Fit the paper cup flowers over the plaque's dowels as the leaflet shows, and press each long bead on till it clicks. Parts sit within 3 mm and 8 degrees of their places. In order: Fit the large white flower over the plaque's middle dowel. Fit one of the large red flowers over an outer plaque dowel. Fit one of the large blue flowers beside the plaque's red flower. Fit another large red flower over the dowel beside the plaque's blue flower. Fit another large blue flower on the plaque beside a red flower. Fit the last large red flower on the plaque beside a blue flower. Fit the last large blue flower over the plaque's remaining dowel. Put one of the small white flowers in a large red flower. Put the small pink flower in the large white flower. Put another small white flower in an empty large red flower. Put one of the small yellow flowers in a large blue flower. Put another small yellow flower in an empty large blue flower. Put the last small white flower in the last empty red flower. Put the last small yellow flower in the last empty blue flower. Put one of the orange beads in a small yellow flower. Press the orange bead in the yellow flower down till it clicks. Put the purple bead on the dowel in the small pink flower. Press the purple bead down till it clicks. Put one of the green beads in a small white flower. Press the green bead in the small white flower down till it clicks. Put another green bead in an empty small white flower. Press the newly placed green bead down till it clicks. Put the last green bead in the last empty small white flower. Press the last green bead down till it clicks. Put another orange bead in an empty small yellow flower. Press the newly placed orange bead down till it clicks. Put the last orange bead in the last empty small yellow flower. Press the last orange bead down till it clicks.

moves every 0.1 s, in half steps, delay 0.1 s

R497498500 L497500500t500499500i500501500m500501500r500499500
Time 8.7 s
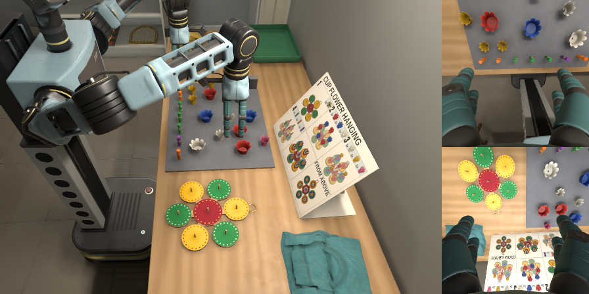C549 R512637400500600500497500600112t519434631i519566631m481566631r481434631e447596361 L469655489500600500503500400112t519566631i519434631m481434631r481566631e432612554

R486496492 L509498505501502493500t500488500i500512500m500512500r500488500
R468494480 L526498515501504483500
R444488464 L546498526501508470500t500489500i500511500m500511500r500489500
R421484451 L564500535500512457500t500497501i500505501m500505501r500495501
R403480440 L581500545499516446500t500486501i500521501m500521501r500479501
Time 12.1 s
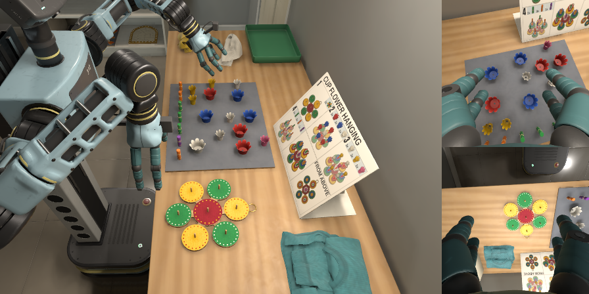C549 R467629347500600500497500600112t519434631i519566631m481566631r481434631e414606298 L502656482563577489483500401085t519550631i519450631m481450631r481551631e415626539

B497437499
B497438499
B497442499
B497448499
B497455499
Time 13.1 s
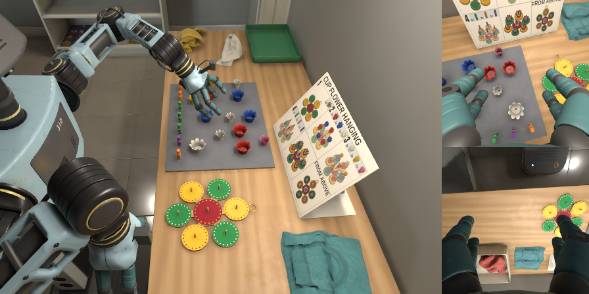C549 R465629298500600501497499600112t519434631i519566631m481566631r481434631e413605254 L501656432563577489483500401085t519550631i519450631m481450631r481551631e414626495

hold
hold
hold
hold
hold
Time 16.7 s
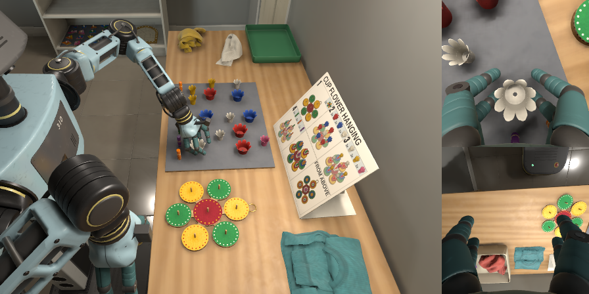C549 R465629299500600500497500600112t519434631i519566631m481566631r481434631e412606253 L488710433540591488471500404040t519529631i519472631m481472631r481528631e417638494

Lt500496500i500506499m500507499r500493499
L497498500t500500501i500498500m500500501r500501500
L497490500t500501500
L497480500t500501500r500501500
L498464499m500500499
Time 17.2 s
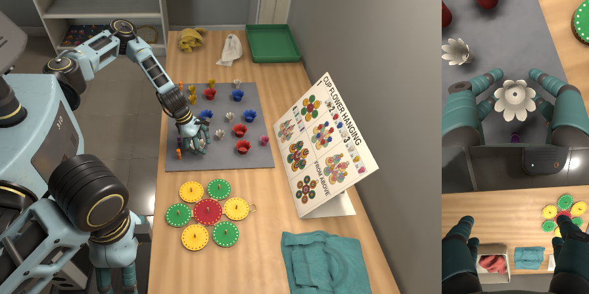C549 R465629299500600500497500600112t519434631i519566631m481566631r481434631e412605253 L488710433540591488471500404036t519527631i519475630m481472632r481527631e417637494

L500452500
L500460500
hold
L497488500m500501500
hold
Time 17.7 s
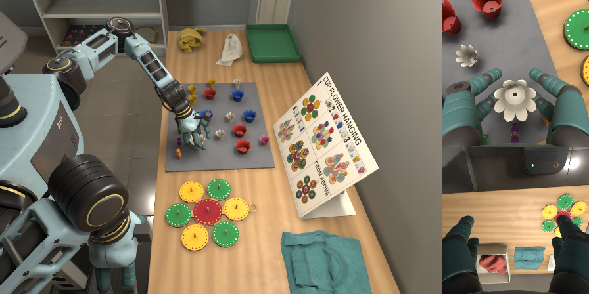C549 R465629299500600500497500600112t519434631i519566631m481566631r481434631e412605253 L488703433540591488471500404038t519527631i519473631m481472631r481528631e415636495

hold
hold
L501480493
L502460481r500499500
L506444456e532480485
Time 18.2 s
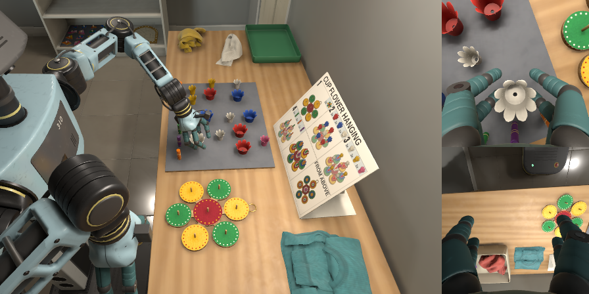C549 R465629299500600500497500600112t519434631i519566631m481566631r481434631e412605253 L488702433541591488471500404038t519527631i519473631m481472631r481528631e415636495

L510442432e556474473
L516448404e583470455
L520460384501500498500e601474439
L522474370
L521486362r500499500
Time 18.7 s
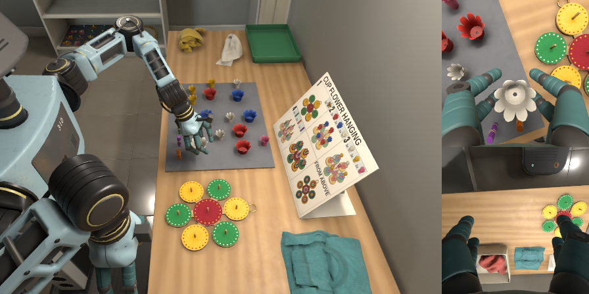C549 R465629299500600500497500600112t519434631i519566631m481566631r481434631e412606254 L492691414541591488472500404038t519527631i519473631m481472631r481528631e431630486

L521498359
L521506359m500501500
L521514362e585502384
L520522364m500502501
L520530374498500499500r500498500
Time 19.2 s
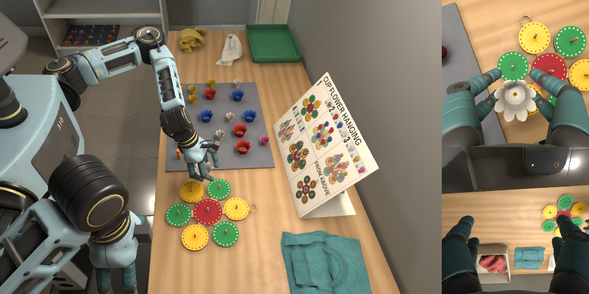C549 R465629299500600500497500600112t519434631i519566631m481566631r481434631e412606254 L496692389540591489472501404038t519527631i519473631m481472631r481527631e448630469

L517538387m500502500
L512544413
L508544441
L503534467
hold
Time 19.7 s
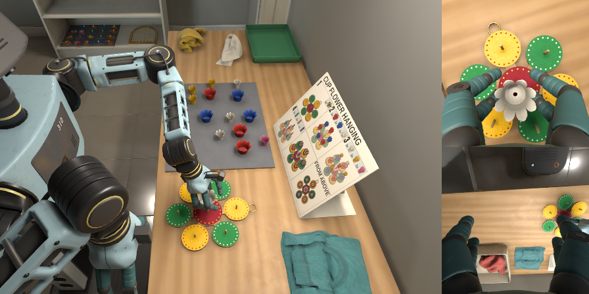C549 R465629299500600500497500600112t519434631i519566631m481566631r481434631e412606254 L500701370540591489472501404038t519527631i519473631m481473632r481527631e457634448

hold
hold
Lm500501499
hold
hold
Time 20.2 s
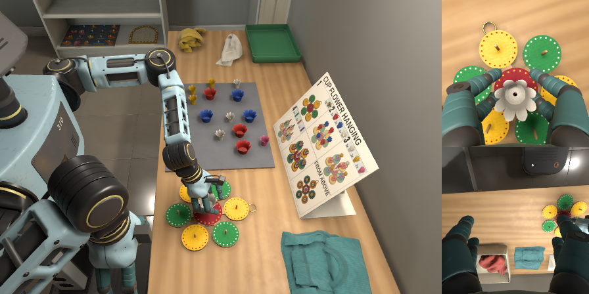C549 R465629299500600500497500600112t519434631i519566631m481566631r481434631e412606254 L500702369541591488472500404038t519527631i519473631m481473631r481527631e457635447

hold
hold
L499498504
hold
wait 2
L500504500499500502500m500501500r500499499
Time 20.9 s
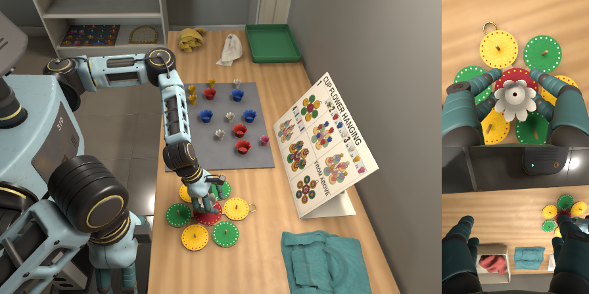C549 R465629299500600500497500600112t519434631i519566631m481566631r481434631e412606254 L500702369541591488472500404038t519527631i519473631m481473631r481527631e457635448

L501506498498500506500
L500510497
L498512499496500505500
L498514499
L499516502
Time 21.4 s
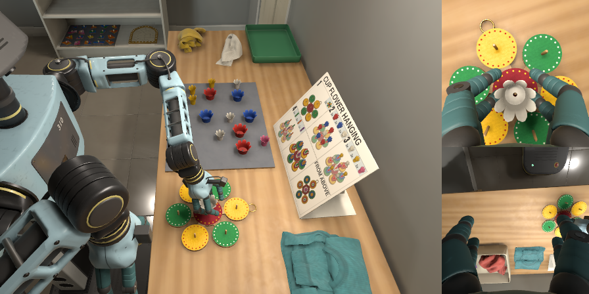C549 R465629299500600500497500600112t519434631i519566631m481566631r481434631e412606254 L500704369538591487472498404038t519527631i519473631m481473631r481527631e458636447

L499522502500500500500r500499500
L499528502
L497530500
L496526502
L498518503
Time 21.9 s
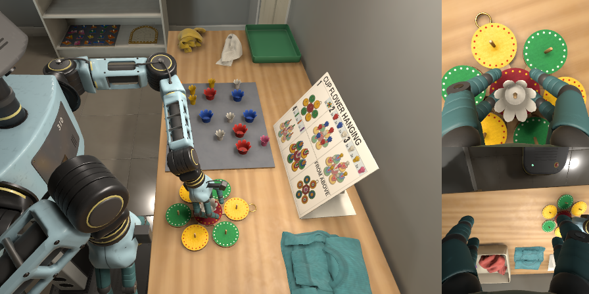C549 R465629299500600500497500600112t519434631i519566631m481566631r481434631e412606254 L500709368538592487472498404038t519527631i519473631m481473631r481527631e458639446

hold
Lr500498501
hold
hold
Lt500506500i500494501m500495501r500505500
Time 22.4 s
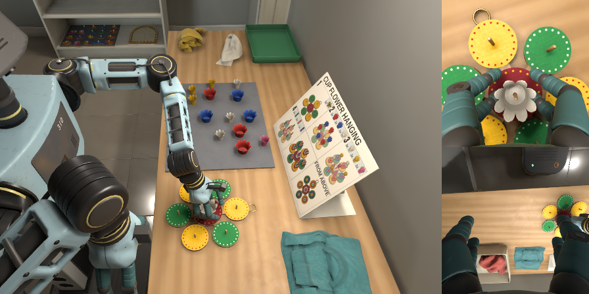C549 R465629299500600500497500600112t519434631i519566631m481566631r481434631e412606254 L500710369538592487472498404038t519527631i519473631m481473631r481527632e458640446

L499498502t500514500i500486501m500485501r500515500
Lm500485500r500516499
Lm500490499r500510499
Lm500497499
hold
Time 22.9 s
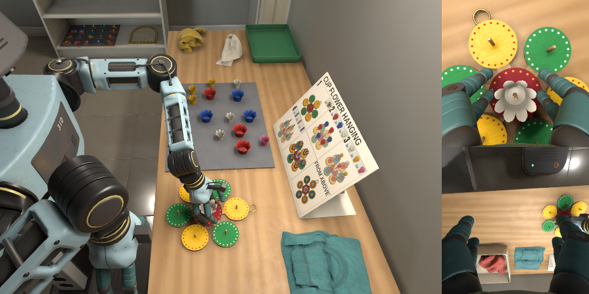C549 R465629299500600500497500600112t519434631i519566631m481566631r481434631e412606254 L500710369538592487472498404064t519541631i519460632m481459631r481541631e458640446

L499496502
L499488502
L498476503
L496462502
L499448504
L503436515498498499500
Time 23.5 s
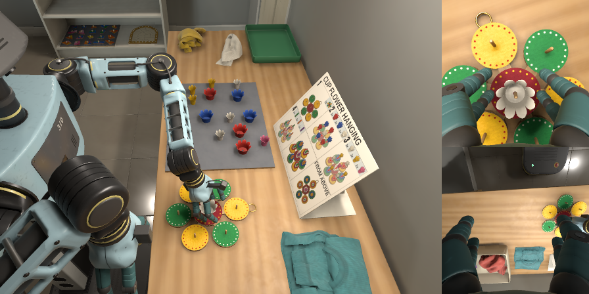C549 R465629299500600500497500600112t519434631i519566631m481566631r481434631e412606254 L500706369538592487472498404065t519541631i519460632m481459631r481541631e457637447

L513430535498494496500
L525434565499486492500
L537444592499482489500
L545458611500478487500
L550468622498476486500e465482574
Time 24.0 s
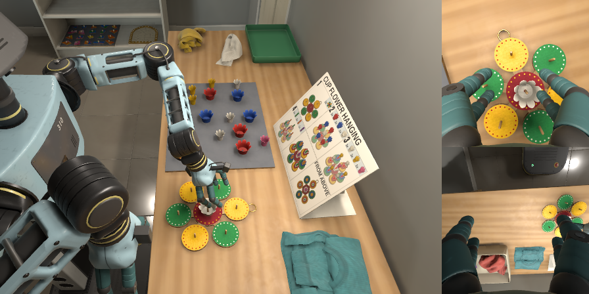C549 R465629299500600500497500600112t519434631i519566631m481566631r481434631e412606254 L504695377542590488477498403065t519541631i519460632m481459631r481541631e455633455

L551480626499474484500
L552488629499474484500
L552494629501474483500
L551502630502474484500
L551508630502474484500
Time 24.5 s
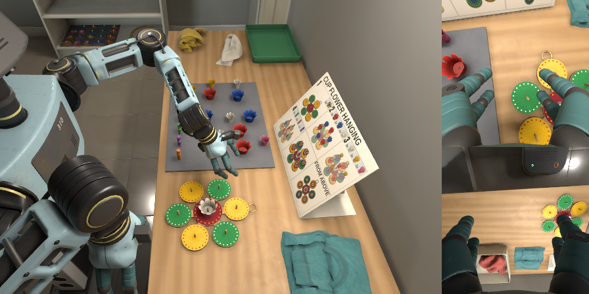C549 R465629299500600500497500600112t519434631i519566631m481566631r481434631e412606253 L515691401552585495494498400065t519541631i519460632m481459631r481541631e448631469

L550514628502474484500
L546520620502474484500
L541526607504478485500e479512524
L532534586504482488500
L523536561502488491500
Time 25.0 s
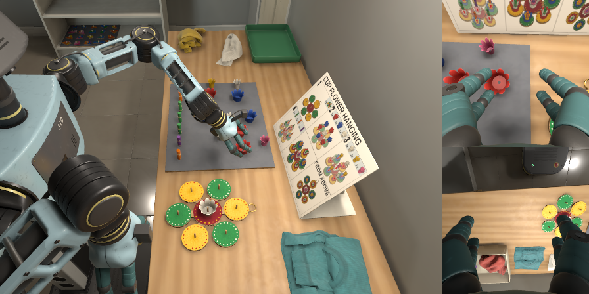C549 R465629299500600500497500600112t519434631i519566631m481566631r481434631e412606253 L526694428561579507512499401065t519541631i519460632m481459631r481541631e440634479

L513528535502492494500
L505516519
hold
hold
hold
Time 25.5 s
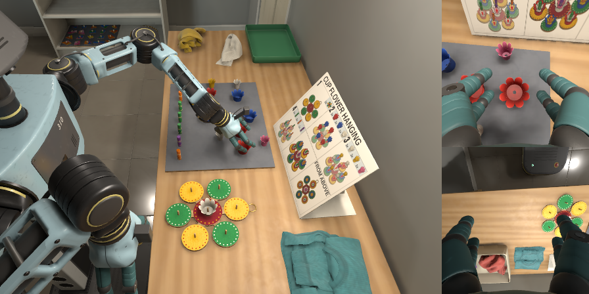C549 R465629299500600500497500600112t519434631i519566631m481566631r481434631e412606253 L528699434563577511517500401065t519541631i519460632m481459631r481541631e440636479

hold
hold
L498498499
L497498498
hold
L498498499
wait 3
L503514502
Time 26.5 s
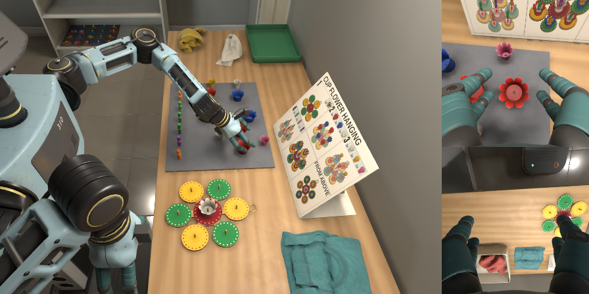C549 R465629299500600500497500600112t519434631i519566631m481566631r481434631e412606253 L529699434563577511517500401065t519541631i519460632m481459631r481541631e440636479

L508530506498500499500t500494500i500505499m500506500r500494500
L508544506t500499500i500502499m500502500r500497500
L504550505t500495500i500507500m500508500r500492500
L500546503t500495500m500505500r500495500
L497538500i500505500m500505500r500495500
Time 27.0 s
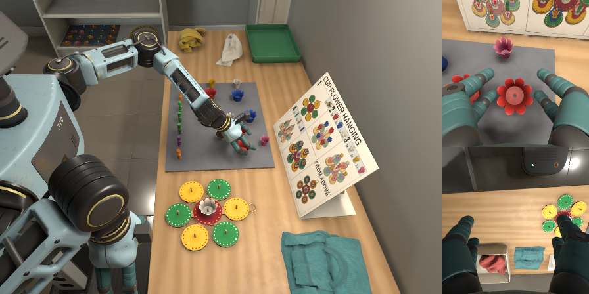C549 R465629299500600500497500600112t519434631i519566631m481566631r481434631e412606253 L530706435563577510517500401054t519536631i519465631m481465631r481535631e441639478

L498524499t500495500i500505500m500505500r500495500
Lt500498500i500501500m500501500r500499500
Lt500496499i500506499m500506499r500494499
Lt500495500i500504500m500505500r500495500
L497500500t500497500i500504500m500504500r500496500
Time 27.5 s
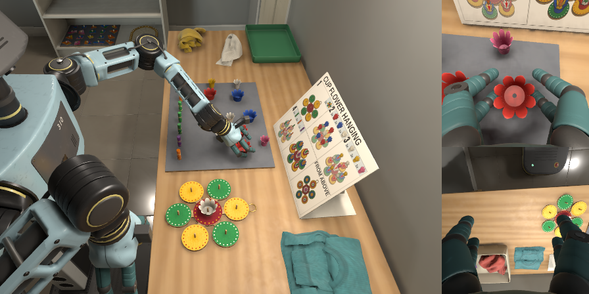C549 R465629299500600500497500600112t519434631i519566631m481566631r481434631e412606253 L530710434564576510517500401044t519530631i519470631m481470631r481530631e442640477

Lt500494499i500509499m500509499r500492499
Lt500499500i500502500m500502500r500498500
L497498500i500499500m500500501r500499500
L499490502
L499480502
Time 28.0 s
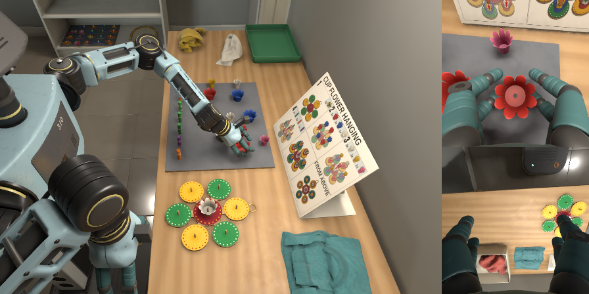C549 R465629299500600500497500600112t519434631i519566631m481566631r481434631e412606253 L530709434564576510517500401037t519527631i519474631m481472632r481527631e441640477

L499462502m500500499
L497452500
L497460500m500501499
L498474499
Lr500499501
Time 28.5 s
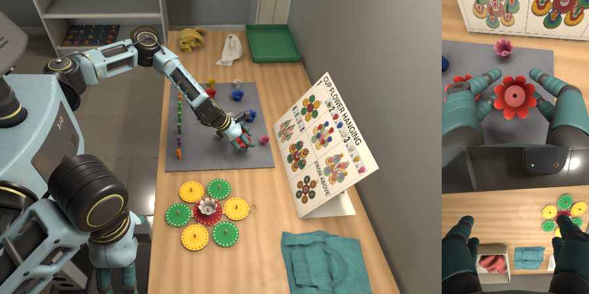C549 R465629299500600500497500600112t519434631i519566631m481566631r481434631e412606253 L530703434564576510517499401038t519527631i519473631m481472631r481527631e441638478

hold
hold
Lr500499500
L497496500m500502500
L493478492500502500500
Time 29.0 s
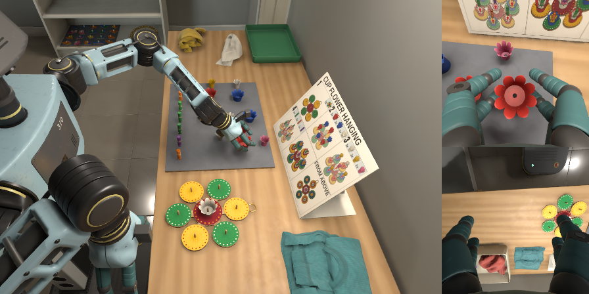C549 R465629299500600500497500600112t519434631i519566631m481566631r481434631e412606253 L530702434564576510517500401038t519527631i519473631m481472631r481527632e441638478

L488460480500504500500
L476448453500508500500r500499499e505476496
Re500496503 L465446427500512500500e511474489
L453454400500516500500e519476479
L444462383500518500500
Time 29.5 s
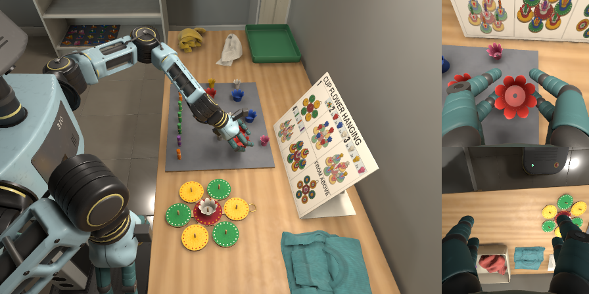C549 R465629299500600500497500600112t519434631i519566631m481566631r481434631e412605253 L526694427564576507512500401038t519527631i519473631m481473631r481528631e441635478

L438472371500520500500
L436482367500522500500
L436490364500524500500
L436496364499524502500
L434500363499524502500r500498499e542498429
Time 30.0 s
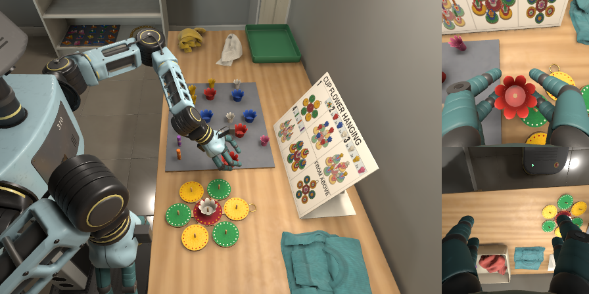C549 R465629299500600500497500600112t519434631i519566631m481566631r481434631e412605254 L515690401565576498498500400038t519527631i519473631m481473631r481528631e447632471

L433504364500522500500
L433508364500522500500r500498500
L435514366500522500500
L435518366500524500500
L435524368500524500500
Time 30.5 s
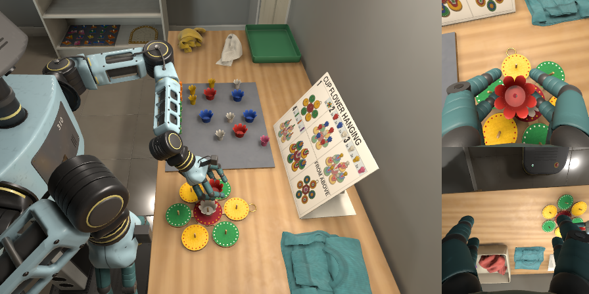C549 R465629299500600500497500600112t519434631i519566631m481566631r481434631e412605254 L502692373564577489483501402038t519527631i519473631m481473631r481527631e455633455

L439528377499522502500
L443532390499518502500
L455538414497514500500
L465540437498512499500
L478530463
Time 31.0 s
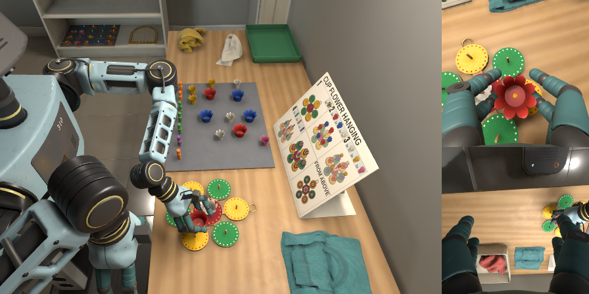C549 R465629299500600500497500600112t519434631i519566631m481566631r481434631e412605254 L492698350561577481470500405038t519527631i519473631m481473631r481527631e459638436

hold
hold
hold
hold
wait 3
L499500504
